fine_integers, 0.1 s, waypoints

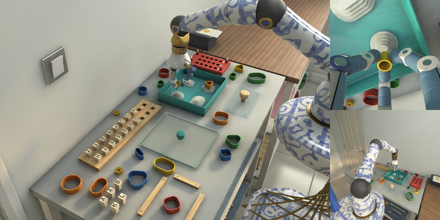R 626 80 71, 0 0 -100, 86 51 0, 16, tips 0 -16 147, 13 8 147, -15 8 146. Base. Camera 129 1099 864, 37 -68 -64, -87 -49 2
62598,8026,7053,15608,27224,-57,1593,0,-1570,14655,1328,757,14650,-1497,785,14638,0,0,0

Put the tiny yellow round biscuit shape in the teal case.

62684,7849,6825,15553,27181,-20,184,0,-1252,14515,905,483,14452,-1039,552,14422,94,8,11
